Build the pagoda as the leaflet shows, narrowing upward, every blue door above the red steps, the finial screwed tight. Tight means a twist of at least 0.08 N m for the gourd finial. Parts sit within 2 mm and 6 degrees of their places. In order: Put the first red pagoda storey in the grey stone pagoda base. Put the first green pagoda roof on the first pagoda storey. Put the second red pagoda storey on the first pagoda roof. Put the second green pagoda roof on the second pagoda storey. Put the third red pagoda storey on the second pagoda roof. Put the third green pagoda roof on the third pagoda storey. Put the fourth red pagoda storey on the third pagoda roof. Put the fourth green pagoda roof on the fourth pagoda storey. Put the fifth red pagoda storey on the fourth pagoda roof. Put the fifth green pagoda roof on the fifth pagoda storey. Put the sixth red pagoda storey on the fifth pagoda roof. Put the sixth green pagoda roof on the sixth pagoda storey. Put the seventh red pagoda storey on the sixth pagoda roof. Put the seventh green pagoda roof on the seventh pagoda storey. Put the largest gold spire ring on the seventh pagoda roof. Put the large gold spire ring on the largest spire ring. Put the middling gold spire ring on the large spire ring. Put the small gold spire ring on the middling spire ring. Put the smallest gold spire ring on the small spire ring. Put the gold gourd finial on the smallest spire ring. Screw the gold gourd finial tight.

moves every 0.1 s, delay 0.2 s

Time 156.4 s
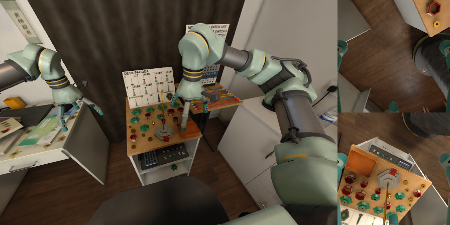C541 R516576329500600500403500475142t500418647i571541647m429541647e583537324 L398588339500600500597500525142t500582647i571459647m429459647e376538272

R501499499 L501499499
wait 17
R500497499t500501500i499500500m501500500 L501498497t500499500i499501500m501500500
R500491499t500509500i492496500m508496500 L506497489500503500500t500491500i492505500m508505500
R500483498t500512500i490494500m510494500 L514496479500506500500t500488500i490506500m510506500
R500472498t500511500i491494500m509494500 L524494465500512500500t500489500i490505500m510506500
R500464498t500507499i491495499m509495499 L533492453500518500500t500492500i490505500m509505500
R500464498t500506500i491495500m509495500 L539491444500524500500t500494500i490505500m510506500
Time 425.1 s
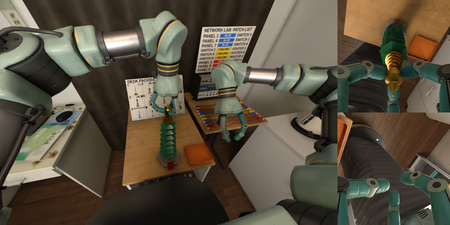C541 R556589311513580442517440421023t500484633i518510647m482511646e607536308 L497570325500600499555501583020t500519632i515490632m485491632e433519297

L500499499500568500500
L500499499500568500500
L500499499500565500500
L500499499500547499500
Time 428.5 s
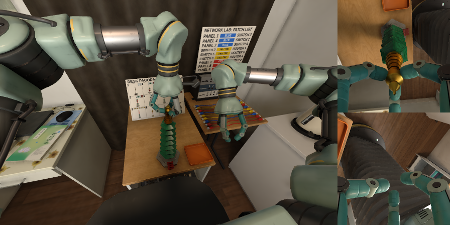C541 R556589311513580442517441421023t500484633i518510647m482511646e608536308 L497571325499600500556500417019t500519632i514490631m485493632e434514295

L500498499500507500500
hold
hold
hold
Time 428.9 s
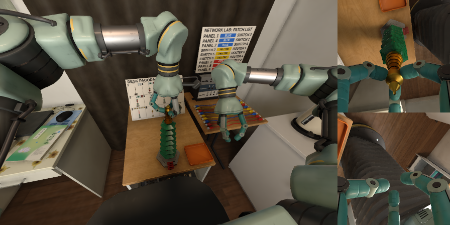C541 R556589311513580442517440421023t500484633i518510647m482511646e608536308 L497571325499600500549500413019t500519632i514490631m485493632e434513295

Lt500494496i493507495m509502495
Lt500498499i498503499m504501499
Lt500501500i501500500m499500500
Lt500502500i502499500m499499500
Lt500503499i503499499m498498499
L500499498t500504500i504498500m497497500
Lt500504500i505498500m495495499
Li505499501m496496500
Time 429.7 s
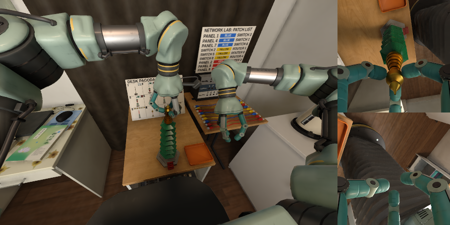C541 R556589311513580442517440421023t500484633i518510647m482511646e608536308 L497570326499600500548500412025t500522632i516488631m482492632e434513295

hold
Lt500500501m500499501
hold
hold
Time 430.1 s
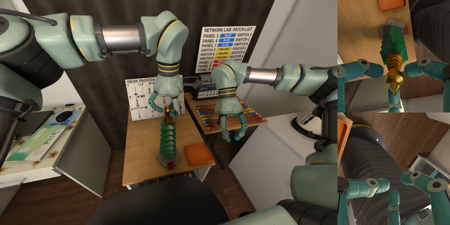C541 R556589311513580442517440421023t500484633i518510647m482511646e608536308 L497570325499600500548500412035t500525633i521487632m478487633e434513295

L497489498t500507501i508496502m493496502
L493480496t500511506i515492512m486492511
L476478490t500523514i517491513m483490512e478492492
L458486483501499499500t500524511i519489509m480489509e458496490
L440498477501496499500t500527506i523487504m477487504e439503487
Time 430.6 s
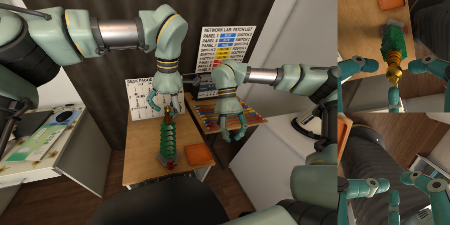C541 R556589311513580442517440421023t500484633i518510647m482511646e607536307 L495566324499600500548500412063t500538641i535480643m465480642e432511293

L432506474500492500500t500525501i525485501m475485501
L430512473499487500500t500526499i521488501m479488501
L431515473499483500500i515491499m485491499
L433518473499481500500m493496500
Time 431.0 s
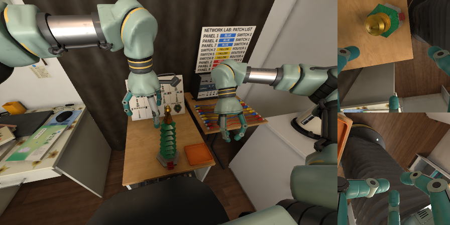C541 R556589311513580442517440421023t500484633i518510647m482511646e608536308 L477566318500600501553501415123t500569647i560465647m440465647e416511289

L433519473500480501500t500502500
L433520474500479501500t500501500
L433520474500480501500
L435519475499482500500
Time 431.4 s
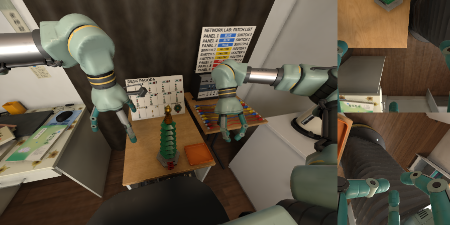C541 R556589311513580442517440421023t500484633i518510647m482511646e608536307 L454572309500600500570500429142t500582646i571459646m429459647e394516279

L440518476499485500500
L451515480499489500500
L463511484500493501500
L478506490
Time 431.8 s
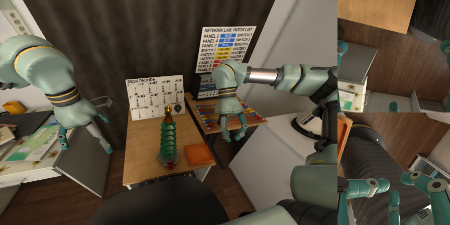C541 R556589311513580442517441421023t500484633i518510647m482511646e608536308 L433579302500600500583500445142t500583646i571459646m429459647e376523265

hold
hold
hold
hold
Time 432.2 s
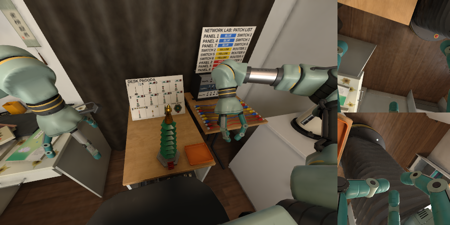C541 R556589311513580442517441421023t500484633i518510647m482511646e608536308 L425582299499600500586500448142t500583646i571459646m429459647e369526257

hold
hold
L501499499
hold
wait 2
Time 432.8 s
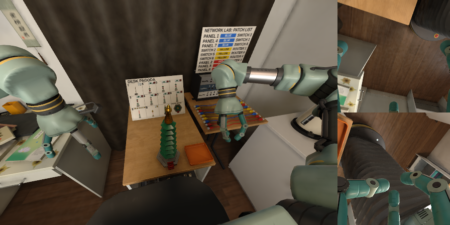C541 R556589311513580442517441421023t500484633i518510647m482511646e608536308 L425582299499600500586501448142t500583646i571459646m429459647e369526257

hold
hold
hold
hold
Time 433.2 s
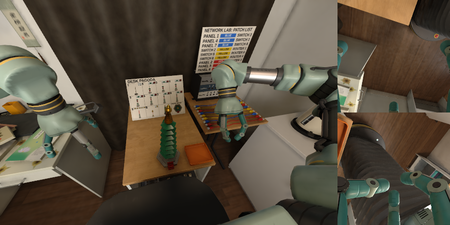C541 R556589311513580442517440421023t500484633i518510647m482511646e608536308 L425582299499600500586501448142t500583646i571459646m429459647e369526257

hold
hold
hold
hold
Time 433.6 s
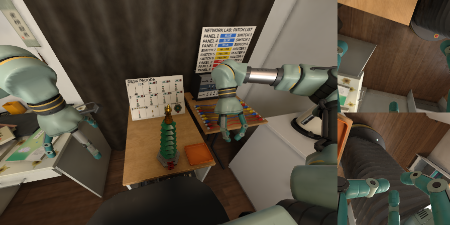C541 R556589311513580442517441421023t500484633i518510647m482511646e608536308 L425582299499600500586501448142t500583646i571459646m429459647e369526257

done
